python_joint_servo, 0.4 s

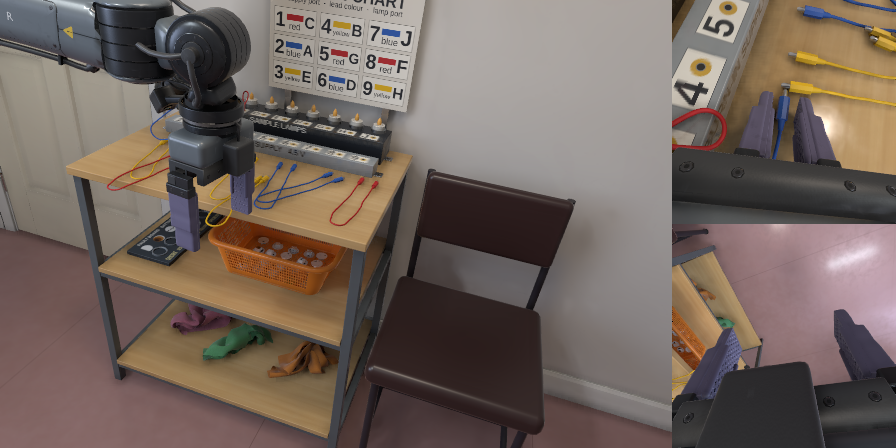R joints 19 -5 -16 71 2 -91 15, 524 -105 233, 0 0 -100, 0 -100 0, 94. L joints -14 36 -90 39 62 -12 -83, 105 471 25, 72 19 -67, 26 -97 0, 23. Torso joints 694. Base. Camera 869 -522 564, -34 78 -52, 89 45 9
right.servo_j([0.327, -0.094, -0.275, 1.244, 0.032, -1.584, 0.259])
right.gripper.move(0.094)
left.servo_j([-0.251, 0.627, -1.565, 0.688, 1.079, -0.218, -1.446])
left.gripper.move(0.023)
torso.move(0.694)
base.move(0.000, 0.000, 0.000)

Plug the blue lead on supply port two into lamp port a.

left.servo_j([-0.248, 0.592, -1.555, 0.622, 1.064, -0.197, -1.421])
left.gripper.move(0.000)
